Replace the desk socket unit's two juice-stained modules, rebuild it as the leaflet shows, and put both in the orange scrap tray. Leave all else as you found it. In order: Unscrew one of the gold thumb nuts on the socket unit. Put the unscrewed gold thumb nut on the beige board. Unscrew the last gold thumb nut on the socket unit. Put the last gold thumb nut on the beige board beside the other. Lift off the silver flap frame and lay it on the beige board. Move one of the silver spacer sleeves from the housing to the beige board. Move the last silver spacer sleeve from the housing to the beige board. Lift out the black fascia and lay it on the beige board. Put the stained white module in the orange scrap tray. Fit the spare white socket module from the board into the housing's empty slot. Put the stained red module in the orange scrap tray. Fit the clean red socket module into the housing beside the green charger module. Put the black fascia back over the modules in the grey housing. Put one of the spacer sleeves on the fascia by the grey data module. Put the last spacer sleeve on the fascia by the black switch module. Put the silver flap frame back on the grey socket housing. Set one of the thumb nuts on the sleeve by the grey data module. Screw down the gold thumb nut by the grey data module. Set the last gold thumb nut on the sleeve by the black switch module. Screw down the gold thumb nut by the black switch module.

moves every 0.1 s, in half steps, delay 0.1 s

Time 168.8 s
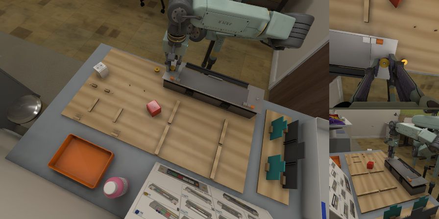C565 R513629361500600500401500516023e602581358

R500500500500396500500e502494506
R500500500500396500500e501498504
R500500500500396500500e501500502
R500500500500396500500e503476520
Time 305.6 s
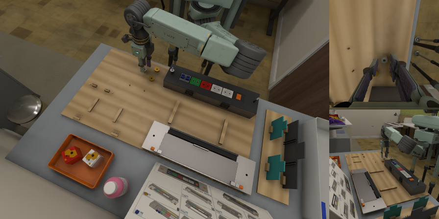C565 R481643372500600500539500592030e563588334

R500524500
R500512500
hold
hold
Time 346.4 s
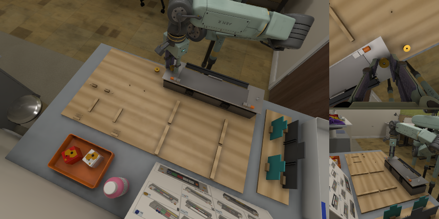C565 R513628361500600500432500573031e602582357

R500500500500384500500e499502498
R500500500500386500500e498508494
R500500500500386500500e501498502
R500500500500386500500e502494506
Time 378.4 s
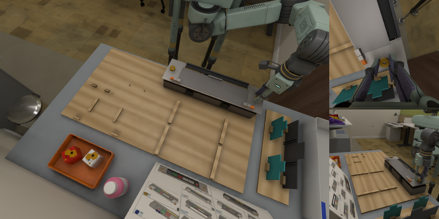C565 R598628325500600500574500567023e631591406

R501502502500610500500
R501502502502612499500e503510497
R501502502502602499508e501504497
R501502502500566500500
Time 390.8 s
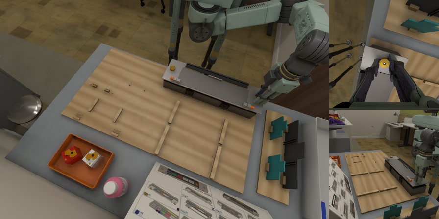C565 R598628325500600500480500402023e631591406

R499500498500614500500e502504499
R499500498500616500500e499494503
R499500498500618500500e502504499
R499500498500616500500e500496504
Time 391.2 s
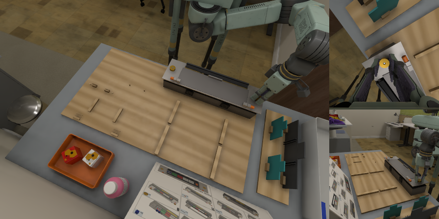C565 R598628325500600500414500449023e631591406

R500500500500616500500
R498500501500614500500e501500502
R498500501501614502500e499496503
R498500501500618500500e497492503
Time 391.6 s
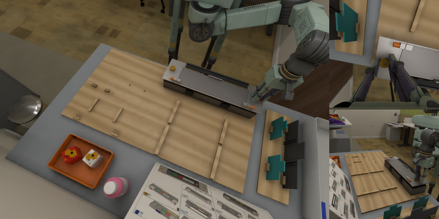C565 R598628325500600500404500529023e631592406

R498500501500616500500e501504497
R500500500500614500500e500500500
R500500500500616500500e498494501
R500500500500616500500e498496501
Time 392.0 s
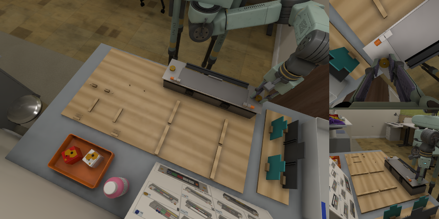C565 R598628325500600500457500590023e631592406

R500500500502616499500e500498500
R500500500502616499500e501504497
R500500500500614500500e500502500
R500500500500614500500e502504499
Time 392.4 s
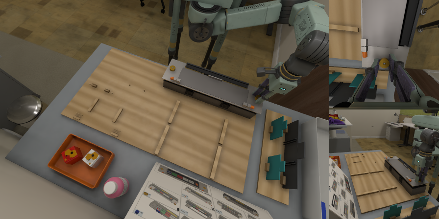C565 R598628325500600500538500592023e631591406

R500500500500616500500e499494503
R502500499500618500500e501504497
R502500499500616500500e501504497
R502500499500614500500e501506497
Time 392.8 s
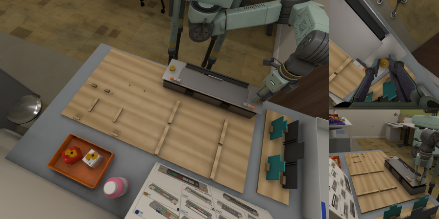C565 R598628325500600500594500533023e631592406

R502500499499608498508
R502500499499568498500
R500500500500526500500
R498500501
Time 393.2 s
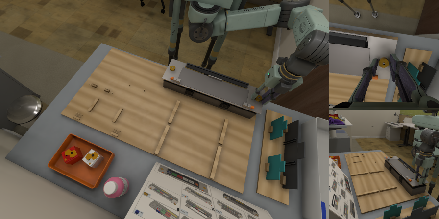C565 R598628325500600500596500473031e632595404

hold
R500502500500500500500
R500500500
R500500500
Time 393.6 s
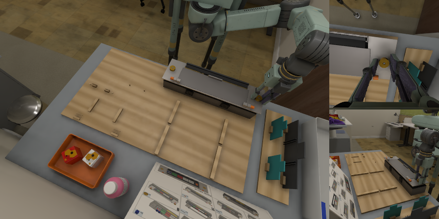C565 R598629325500600500596500472031e632595404

hold
R500500500500492500500
R500500500500454500500e495478510
R500500500500412500500
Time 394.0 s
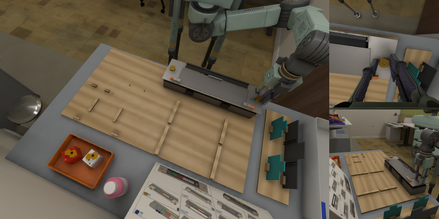C565 R598628325500600500597500478031e632595404

R500500500500390500500
R500500500500386500500
R500500500500382500500e493480509
R500498500498386501500e501502502
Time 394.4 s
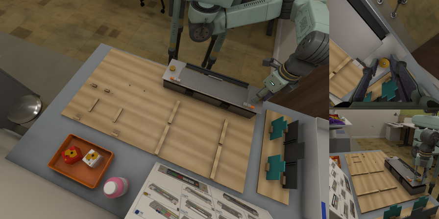C565 R598629325500600501585499553031e629587407

R500500500498386501500e501502502
R500500500500384500500e499498503
R500500500500384500500e499496503
R500500500500384500500e502504499
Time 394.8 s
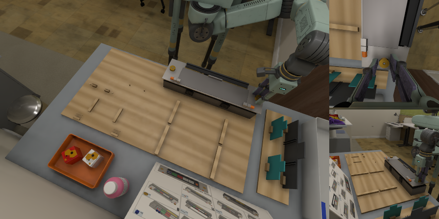C565 R598629325500600500517500598031e629586408

R500500500500386500500e499496503
R500500500500386500500e501502502
R500500500500384500500e500500500
R500500500498384501500e503504501
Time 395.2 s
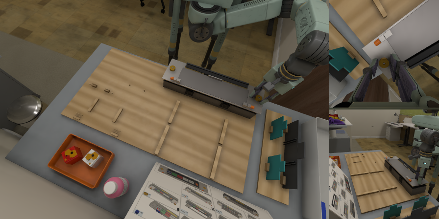C565 R598628325500600500438500579031e629586408

R500500500500386500500e503506501
R500500500500386500500e501500502
R500500500500386500500e498496501
R500500500500384500500e498492505
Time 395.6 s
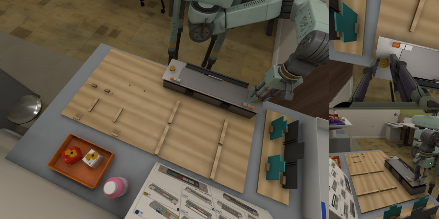C565 R598628325500600500400500508031e629587408

R500500500500386500500e502506499
R500500500500384500500e502504499
R500500500500386500500e502504499
R500500500500386500500e499494503
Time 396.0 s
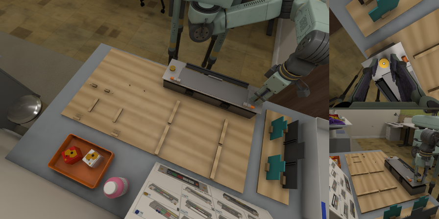C565 R598629325500600500428500431031e629587408

R500500500500386500500e500500500
R500500500500386500500e502504499
R500500500500384500500e500500500
R500500500500384500500e497492503
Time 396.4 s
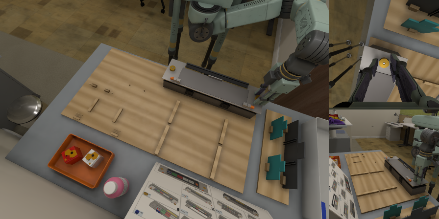C565 R598628325500600500502500400031e629587408

R500500500500386500500e497494503
R500500500500392500500e498496501
R500500500500430500500
hold
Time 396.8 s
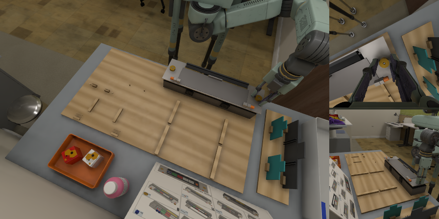C565 R598628325500600500572500430031e629585408

hold
R500500500500500500489
hold
hold
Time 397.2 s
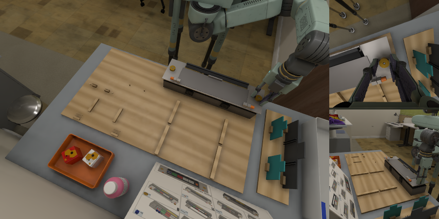C565 R598629325500600500575500434028e628585408

hold
hold
hold
R502500499500508500500
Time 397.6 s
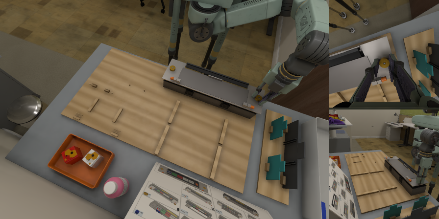C565 R598629325500600500575500434023e628585408

R502500499500546500500
R502500499500588500500e516542485
R502500499500610500500
R502500499500616500500e506520493
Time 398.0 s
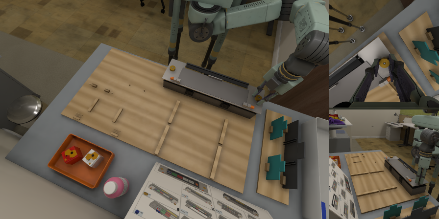C565 R598629325500600500542500409023e630589407

R499500498500616500500e502504499
R499500498500616500500e500496504
R499500498500616500500e499494503
R499500498500616500500e500500500
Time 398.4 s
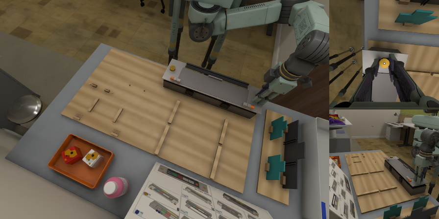C565 R598629325500600500451500413023e631591406

R499500498500614500500e500500500
R499500498500616500500e502506499
R499500498500614500500e500500500
R499500498500616500500e500500500
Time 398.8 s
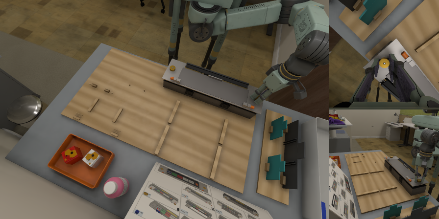C565 R598629325500600500406500467023e631592406

R499500498500618500500e497490503
R497500499500616500500e502504499
R498500501500616500500e500500500
R498500501500616500500e501506497
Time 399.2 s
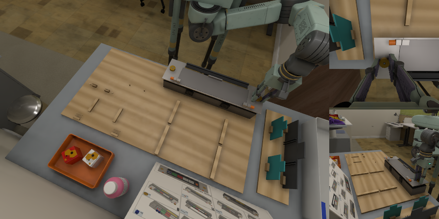C565 R598629325500600500412500548023e631591406

R498500501500616500500e499496503
R498500501500614500500e500498500
R498500501500614500500e498494501
R498500501500618500500e501504497
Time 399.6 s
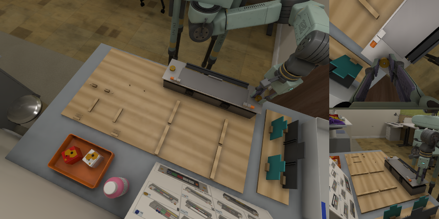C565 R598629325500600500476500597023e631591406

R500500500500616500500e500500500
R500500500500616500500e501504497
R501500502500614500500e499500498
R500500500502616499500e498494501
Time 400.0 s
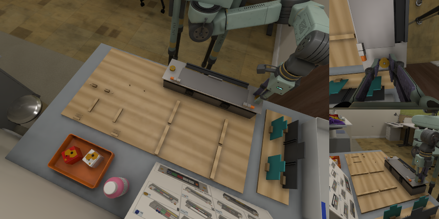C565 R598629325500600500557500582023e631592406

R501500502502614499500e498496501
R500500500500614500500
R500500500500614500500e504516494
R500500500500608500508e502506499
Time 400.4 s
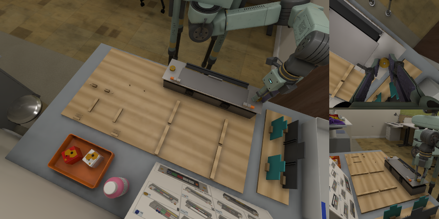C565 R598629325500600500599500514023e631593405

R502500499500572500500
hold
hold
hold
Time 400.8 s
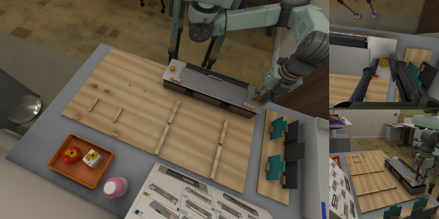C565 R598629325500600500596500472031e632594405

hold
R498500501500456500500
R498500501500412500500e489462517
R500498500500392500500
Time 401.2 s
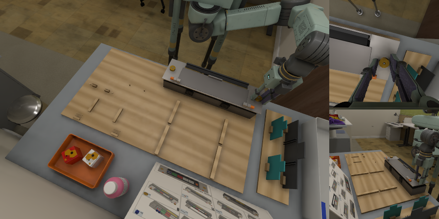C565 R598629325500600500600500493031e631593405

R501498502500390500500
R502500499500390500500e494484507
R500500500500390500500e504506499
R500500500498388501500e503508497
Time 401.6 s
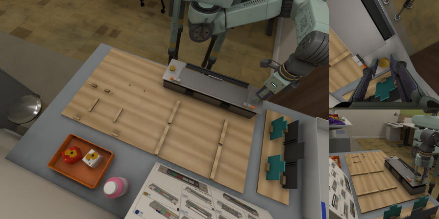C565 R598629325500600501575499567031e629585408

R500500500500390500500e501500502
R500500500500392500500e499496503
R500500500500390500500e501506497
R500500500500390500500e499498503
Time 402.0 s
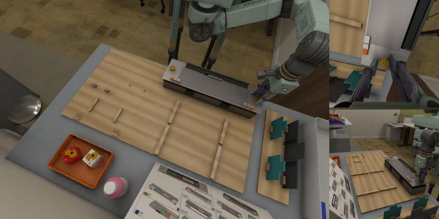C565 R598629325500600500504500600031e629586408

R500500500500390500500e502504499
R500500500500388500500
R500502500500390500500e501502502
R500500500500390500500e501502502
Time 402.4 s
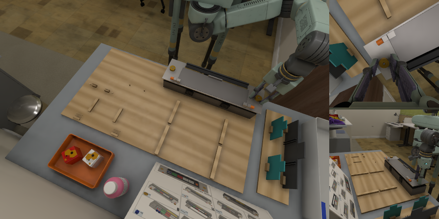C565 R598629325500600500432500573031e629586408

R500500500500388500500e504510499
R500498500500390500500e500496504
R500500500500388500500e501500502
R500500500500390500500e504508499
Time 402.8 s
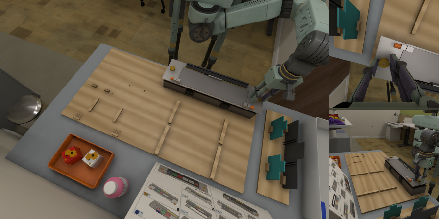C565 R598629325500600500400500502031e629586408

R500500500500390500500e502504499
R500500500500392500500e500500500
R500500500500390500500e498494501
R500500500500388500500e500500500
